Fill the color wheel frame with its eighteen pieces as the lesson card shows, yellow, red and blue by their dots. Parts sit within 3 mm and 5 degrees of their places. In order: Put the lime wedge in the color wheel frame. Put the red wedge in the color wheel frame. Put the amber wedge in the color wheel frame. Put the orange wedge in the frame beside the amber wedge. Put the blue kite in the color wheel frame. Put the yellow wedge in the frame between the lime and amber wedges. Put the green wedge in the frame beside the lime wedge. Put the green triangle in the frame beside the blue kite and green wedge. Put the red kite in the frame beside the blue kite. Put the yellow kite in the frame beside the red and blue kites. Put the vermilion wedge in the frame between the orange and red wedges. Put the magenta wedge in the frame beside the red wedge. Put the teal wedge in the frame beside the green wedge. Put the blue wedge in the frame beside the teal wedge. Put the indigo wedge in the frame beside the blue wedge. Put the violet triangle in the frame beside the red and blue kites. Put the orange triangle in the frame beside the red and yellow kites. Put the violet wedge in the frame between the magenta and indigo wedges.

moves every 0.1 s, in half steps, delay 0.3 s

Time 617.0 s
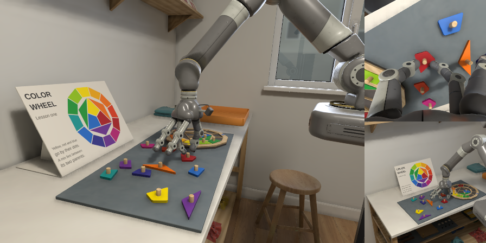C514 R508578456503600491430495429023t500475676i530624657m500521679r470625657e575438464

R500500500t500505500m500494499
Rt500501500m500498499
Rt500503498i500499501m500494497r500498502
Rt500504498i500495504m500492497r500493506
Ri500493506r500493506
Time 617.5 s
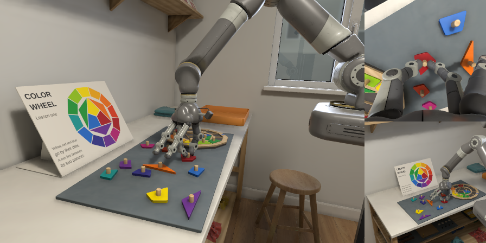C514 R508580456503600491430495429010t500481676i530624657m500514679r470625657e573439464

R500498500i500493506r500492506
R500484500i500492506r500492506e507492490
R501468503i500495504r500492506
R502456512500498500500r500492505
R503452529i500498501r500495503
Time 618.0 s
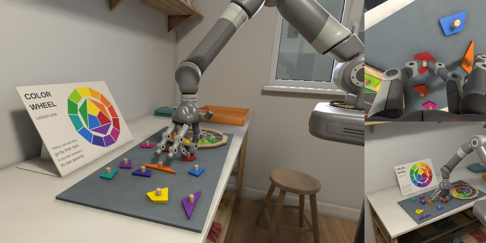C514 R508580456503600491430495429009t500482676i530617663m500513678r470616664e574439464

R504464556500496500500i500499500r500497502
R508482579501494498500r500498501
R508494599499492497500i500496502
R508500610498492499500i500494504r500498501
R511500613500492500500
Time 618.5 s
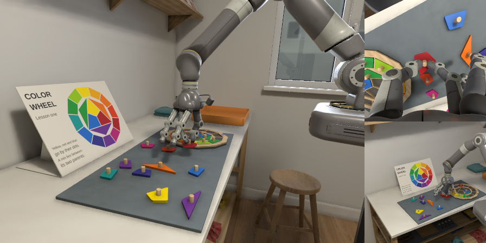C514 R509569465503600491432495427009t500482676i530612667m500513678r470607670e580434465

R511500613502492501500
R508500614502492501500
R510502615500492500500
R509500611500492500500
R509500602500492500500
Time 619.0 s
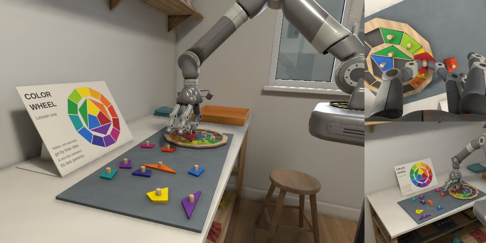C514 R511569495504600491438495422009t500482676i530607670m500513678r470605671e582438478

R507504581502492501500
R506512563
R503520534
R501526513
R499524502500498500500
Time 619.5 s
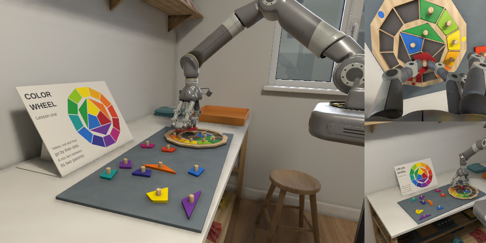C514 R514570523504600491444495417009t500482676i530606671m500513678r470605671e584445491

R500518500
R500510500
hold
hold
hold
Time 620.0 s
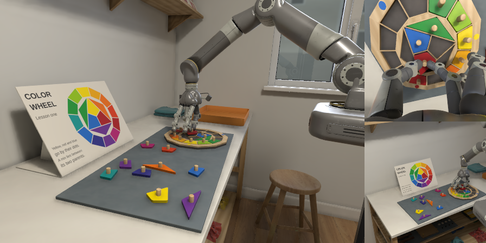C514 R514576526505599491445495417009t500482676i530606671m500513678r470605671e582450494

R500500500500502500500
hold
R501502498500502500500
R501504498
R500506500
R500508500
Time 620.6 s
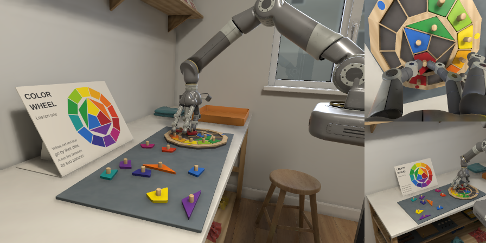C514 R514576526504600491444495417009t500482676i530606671m500513678r470605671e582450494

R500508500
R500508500
hold
hold
hold
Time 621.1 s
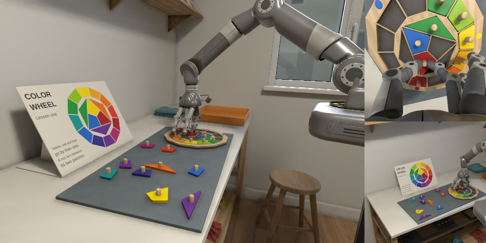C514 R514578526505600491444495418009t500482676i530606671m500513678r470605671e581451495

Rt500502499m500497499
R500498500t500501500m500499500
R500496500t500498500m500501500
R500492500t500497500m500503500
R500478500t500496500m500504500
R499464497t500492500i500505497m500509500r500505497
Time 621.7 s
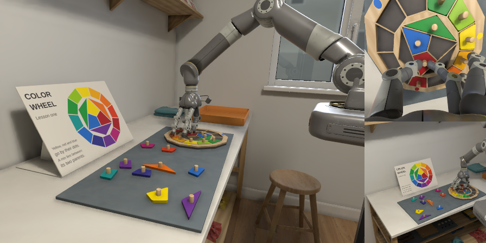C514 R514578526504600491444495418010t500481676i530606671m500514679r470605671e581451495

R498460484t500492500i500511492m500510500r500512492
R493468465i500514490r500514490
R487482434t500497500i500512491r500512491
R483496408i500508494r500508493
R478500388r500505496
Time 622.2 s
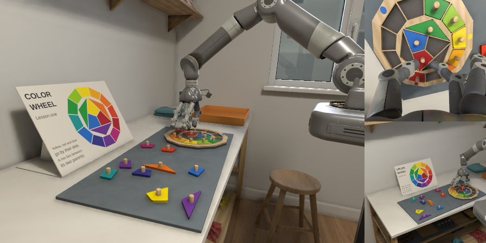C514 R513570523504600491444495418028t500473676i530613666m500524679r470613666e583447493

R476500377501498498500i500502498r500503497
R476500372
R474500372r500501499
R474498372i500503497
R474498372
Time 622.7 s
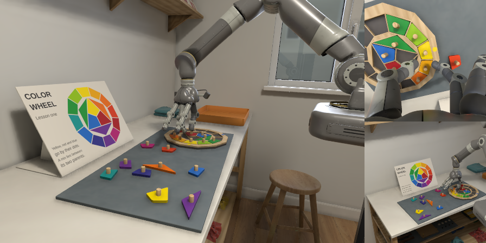C514 R508569494505600492444496417032t500471676i530623659m500526679r470623658e581441481

R476500372499498502500
R476500372
R476500372
R474500372
R474500372
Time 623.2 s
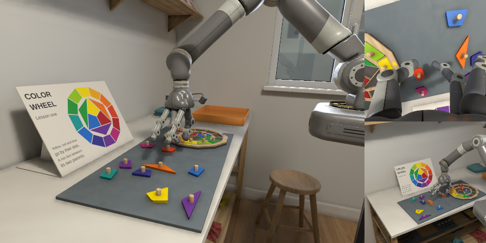C514 R501569459505600492445496417032t500471676i530622659m500526679r470625657e575438466

R476498372500498500500
R476500372
R476500372
R476502377
R478504384497498501500
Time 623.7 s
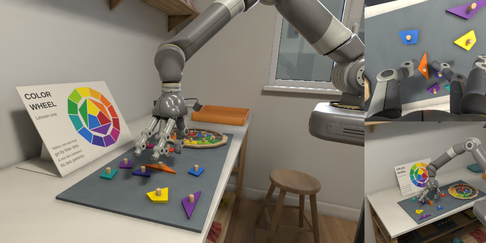C514 R494569422505600492445496416032t500471676i530622659m500526679r470625657e568441450

R483514406
R487524434
R491522464m500500499
R497516486
R501508498
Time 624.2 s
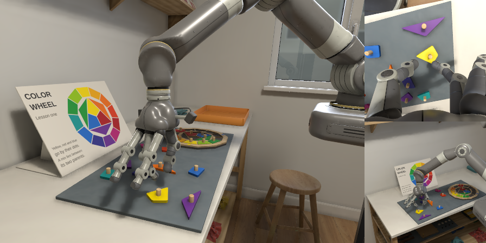C514 R488571392506600492446496416032t500471676i530622659m500526679r470625657e561449434

R500502500
hold
hold
R501508503t500505500i500503498m500496500
R501518503t500506500
R501524503m500496500
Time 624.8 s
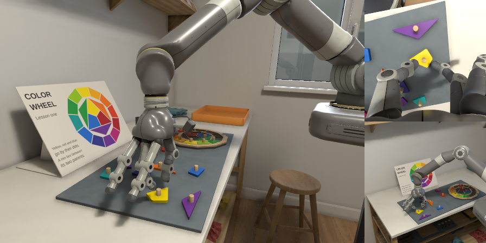C514 R488575388505600491446495416032t500471676i530622659m500526678r470625657e559453431

R499522502t500506500m500496500
R500516500t500506500m500496500
R500508500t500506500m500496500
Rt500506500m500496500
Rt500506500m500496500
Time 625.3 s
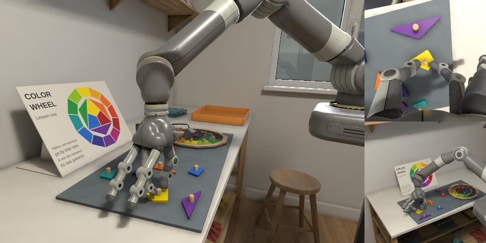C514 R488580389505599491446495416020t500478676i530624657m500521678r470625657e557455431

Rt500506500m500496500
Rt500501499m500498499
Rt500503498i500496504m500494497r500496503
Ri500493506r500494505
R502498501t500505498i500493506m500494498r500493505
